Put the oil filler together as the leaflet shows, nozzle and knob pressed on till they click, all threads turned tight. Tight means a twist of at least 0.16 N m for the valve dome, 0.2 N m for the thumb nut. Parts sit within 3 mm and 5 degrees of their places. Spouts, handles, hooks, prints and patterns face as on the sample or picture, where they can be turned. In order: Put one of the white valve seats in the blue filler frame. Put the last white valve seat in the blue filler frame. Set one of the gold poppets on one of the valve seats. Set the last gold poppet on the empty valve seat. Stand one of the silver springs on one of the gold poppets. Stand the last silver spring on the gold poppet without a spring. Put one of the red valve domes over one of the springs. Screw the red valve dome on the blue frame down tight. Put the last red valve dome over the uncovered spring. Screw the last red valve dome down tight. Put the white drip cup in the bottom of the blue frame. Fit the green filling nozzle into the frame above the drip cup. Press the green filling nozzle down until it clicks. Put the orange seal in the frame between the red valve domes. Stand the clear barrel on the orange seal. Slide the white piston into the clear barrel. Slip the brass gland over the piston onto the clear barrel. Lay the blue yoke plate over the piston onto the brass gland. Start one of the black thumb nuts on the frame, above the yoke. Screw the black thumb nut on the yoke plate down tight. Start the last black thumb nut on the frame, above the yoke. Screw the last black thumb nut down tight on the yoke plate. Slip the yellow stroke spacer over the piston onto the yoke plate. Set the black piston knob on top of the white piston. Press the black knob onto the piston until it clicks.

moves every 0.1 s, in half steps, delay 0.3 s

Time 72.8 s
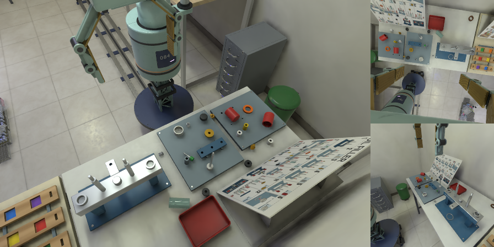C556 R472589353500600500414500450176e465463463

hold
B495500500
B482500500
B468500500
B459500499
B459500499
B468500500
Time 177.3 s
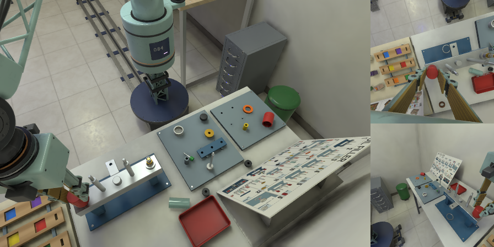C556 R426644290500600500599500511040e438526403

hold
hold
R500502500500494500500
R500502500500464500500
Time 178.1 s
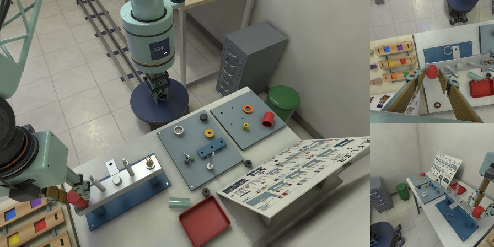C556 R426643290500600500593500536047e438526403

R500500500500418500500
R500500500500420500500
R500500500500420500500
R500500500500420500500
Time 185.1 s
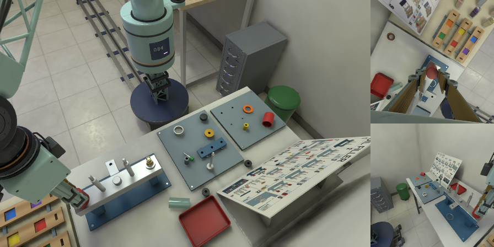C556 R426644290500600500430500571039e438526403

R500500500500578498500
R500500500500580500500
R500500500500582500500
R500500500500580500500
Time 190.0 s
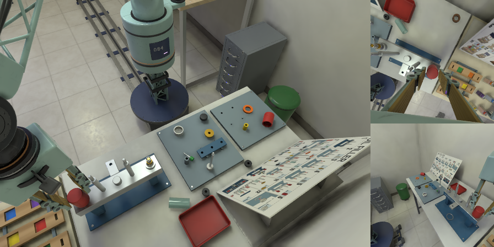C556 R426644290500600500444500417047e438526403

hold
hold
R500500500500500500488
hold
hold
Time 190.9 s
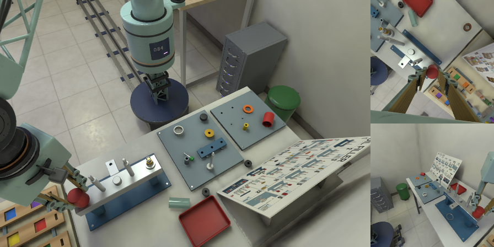C556 R426644290500600500456500410040e438526403

R500500500500552500500
R500500500500572500500
R500500500500578500500
R500500500500578500500
R500500500500578500500
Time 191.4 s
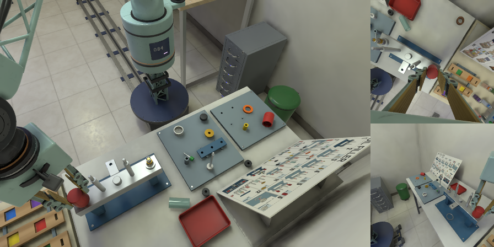C556 R426644290500600500428500430040e438526403

R500500500500578500500
R500500500500578500500
R500500500500578500500
R500500500500578500500
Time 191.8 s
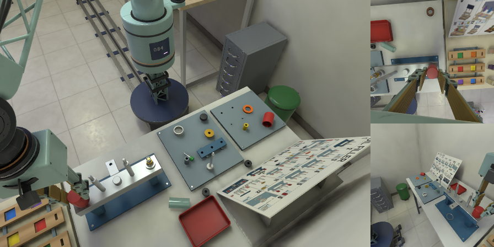C556 R426644290500600500401500484040e438526403

R500500500500578500500
R500500500500578500500
R500500500500578500500
R498500500500578500500
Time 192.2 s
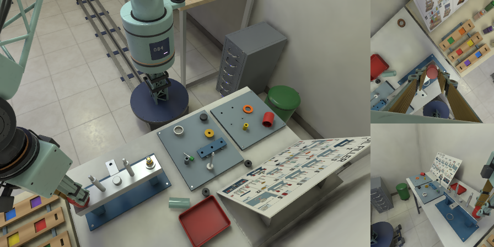C556 R426644290500600500410500543040e438526403

R498500500500578500500
R500500500500578500500
R500500500500578500500
R500500500500578500500
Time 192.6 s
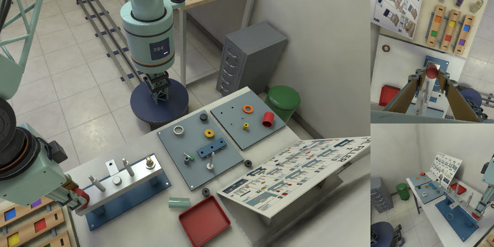C556 R426644290500600500444500583040e438526403

R498500500500578500500
R498500500500578500500
R498500500500580500500
R500500500500578500500
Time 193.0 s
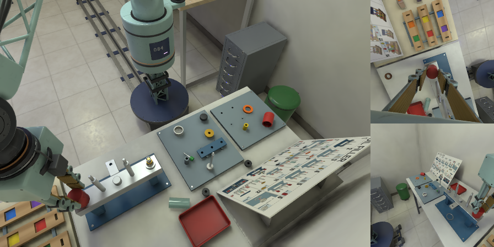C556 R426644290500600500501500600040e438526403

R500500500500480500490
hold
hold
R500500500500492500504
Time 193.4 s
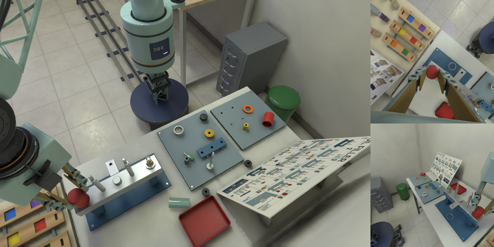C556 R426644290500600500550500587040e438526403

hold
R500500500500508500500
R500500500500532500500
R500500500500548500500
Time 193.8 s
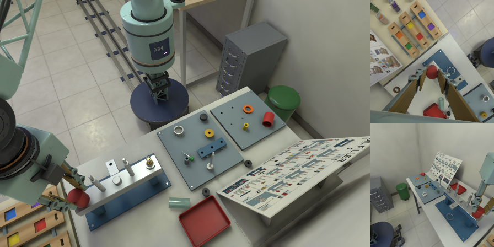C556 R426644290500600500529500596039e438526403

R500500500500532500500
hold
hold
R500500498500502500510
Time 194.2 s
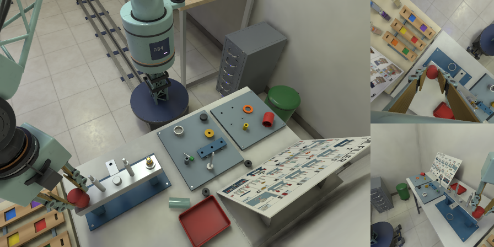C556 R426644290500600500549500587039e438526403

R500500498500502500507
hold
hold
hold
hold
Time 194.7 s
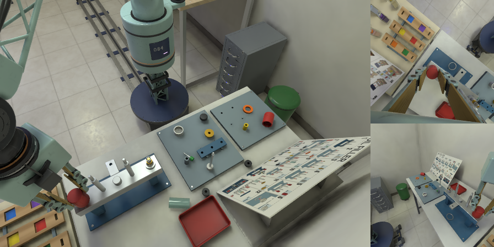C556 R426644290500600500551500586047e438526403

R500494502500500500512
R500486502
R500474500
R500462500
R501444504500496502500
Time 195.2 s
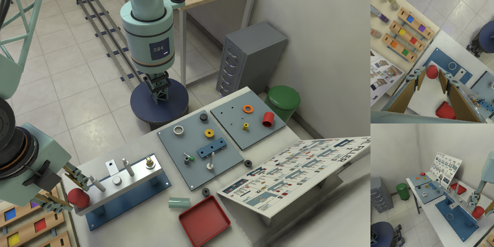C556 R426643290500600500551500586059e438526404

R504430513500492502500
R515424524499492504500
R523432536499490504500
R542440548499488504500
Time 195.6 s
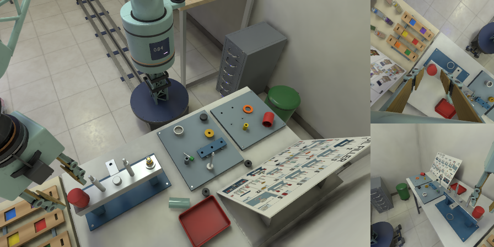C556 R427631292499600499549501587059e438521407

R555450556499486506500
R568464562501484506500
R575474567501482506500
R578488565501480506500
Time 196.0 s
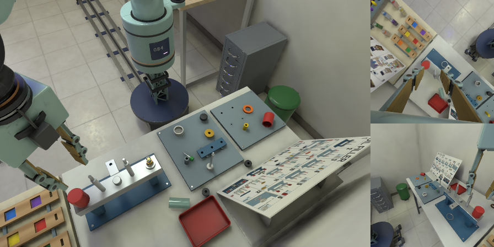C556 R435618301496600497540504591059e445506419

R580494564501478506500
R580500562501478508500
R580504562501478508500
R581508558501476506500
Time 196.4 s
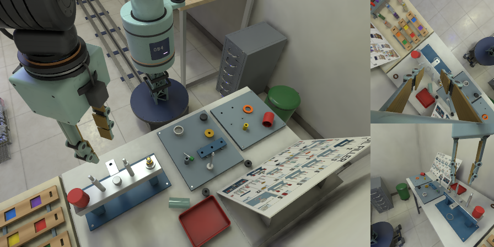C556 R452614316491599494526508596059e455492432

R579512555501476506500
R581514556499476506500
R581514556499476508500
R577516553501474508500
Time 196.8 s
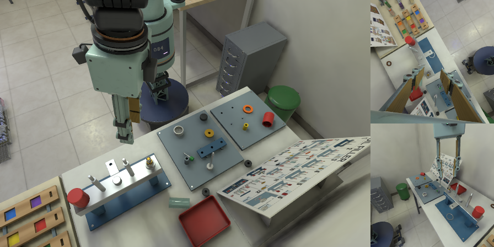C556 R467616327486599491509510599059e463486441

R578520551501474506500
R578520551499474506500
R578520551499474508500
R580522549499474508500
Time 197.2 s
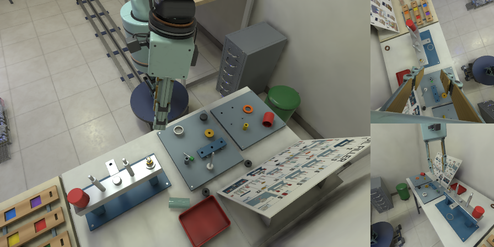C556 R485619339481597486489512599059e473480450

R578524547499474506500
R578524547499474506500
R578526547499474506500
R580528548501474508500
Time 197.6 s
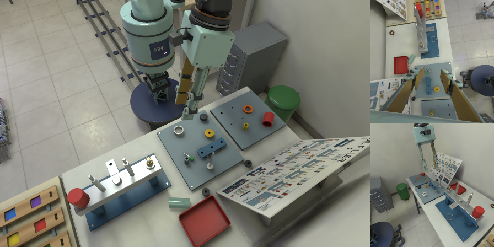C556 R505625352478595479466513593059e486477459

R580528548499474508500
R580530546499476506500
R579530545499476506500
R581532544499474506500
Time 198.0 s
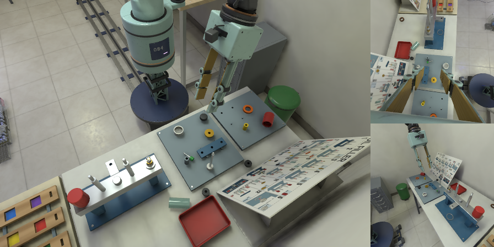C556 R522631362476593472447511584059e496477464

R582534546499474506500
R580536546499476506500
R583536542499476506500
R583536542499478506500
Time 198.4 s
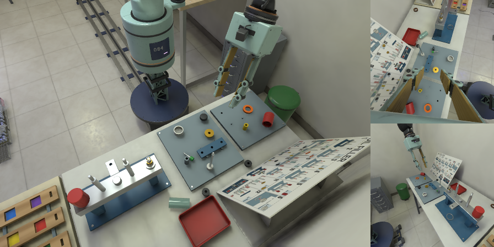C556 R540638372476591466431509572059e508480468

R583538542499478504500
R585542540499480504500
R586542538499480504500
R588546534499480504500
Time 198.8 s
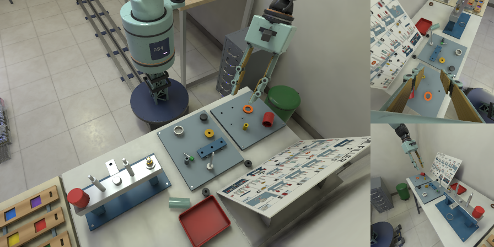C556 R556645381476589461421505561059e518483470

R586546532499484504500
R581546527500486502500
R574548520500486502500
R561544511498490500500
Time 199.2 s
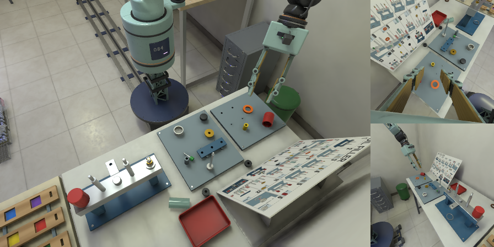C556 R578656390478587457412501547059e536492473

R550542501498492498500
R529538492500494498500
R512532486500496498500
R502524486
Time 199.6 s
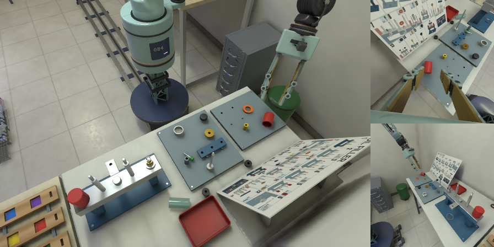C556 R591665393478586454409499542059e546499474

R499512492
R499504496500498498500
R498502498
hold
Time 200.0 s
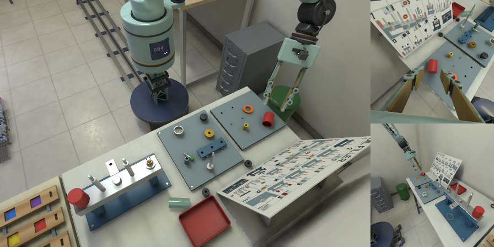C556 R594671390480586454408499539059e551505471

hold
hold
R498506498
R497514494
R494526487
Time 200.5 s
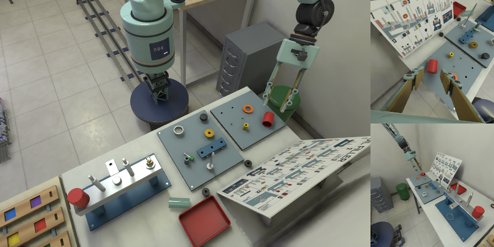C556 R593672390480587454408500539059e550505470

R492536483502500498500
R491536481
R492530483
R495522489
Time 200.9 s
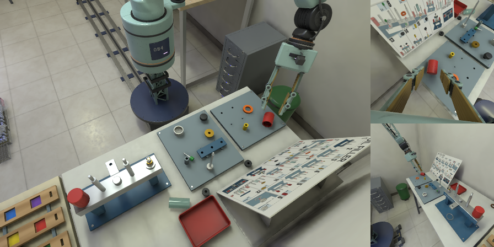C556 R592677387481587455408500539059e552509467

R497514494
hold
R500500500
hold
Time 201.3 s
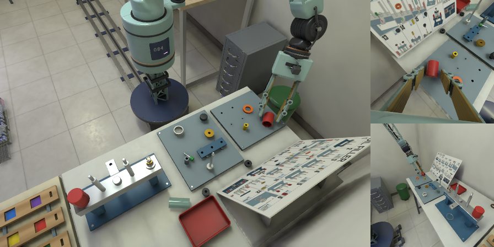C556 R591682384481587455408500539059e553512463

hold
R500500500500500500476
hold
hold
hold
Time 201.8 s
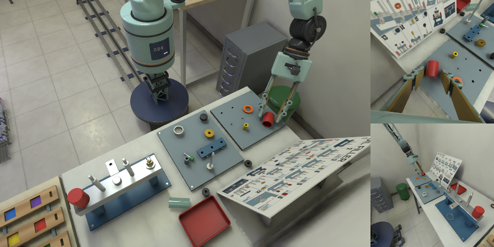C556 R591682384481587455408500539059e553512463

hold
hold
R500496500500500500492
R500490500
R498478498
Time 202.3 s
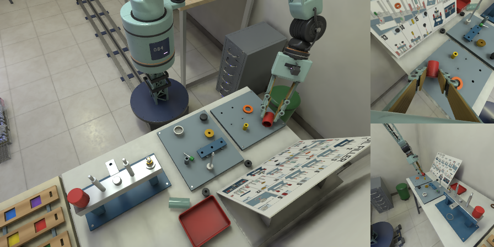C556 R591682384481587455408500539040e553512463

R493466495504498503500
R479454489507494505500
R463450479511492506500
R446448468517488506500
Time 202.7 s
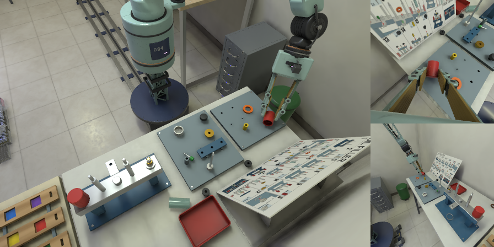C556 R590678384481587455408499538040e550509464

R437450461521486507500
R433454458523484509500
R433458460525482512500
R435462463524480513500
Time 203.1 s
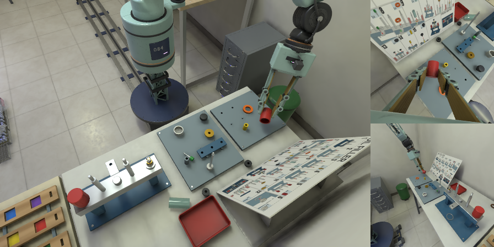C556 R580666378481591464405491529040e538501461

R438464463524480513500
R440468463524480513500
R440470463524480513500
R442474466526480514500
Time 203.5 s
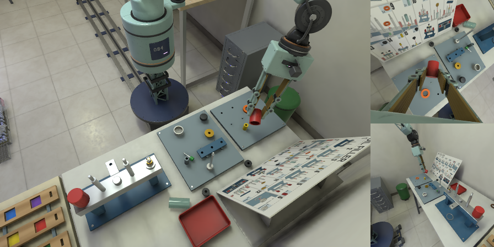C556 R567659370478595477403481514040e529498455

R444474468526480514500
R444474466524478513500
R444474466524478513500
R446478468526480516500
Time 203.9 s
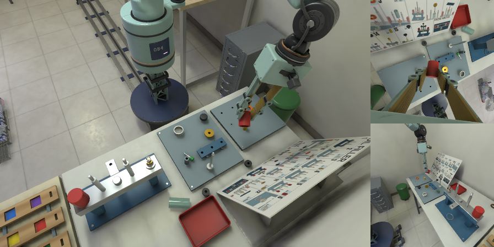C556 R553651362472596494405471491040e520501445

R446478468526480516500
R446478468526478516500
R444478466524478515500
R446480466524478515500
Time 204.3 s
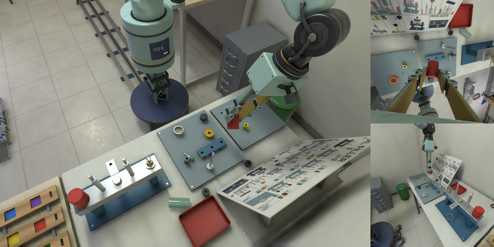C556 R541645355463593508411467469040e517508435

R444478468526478516500
R444480468526478516500
R444480466526478516500
R440480463526478518500
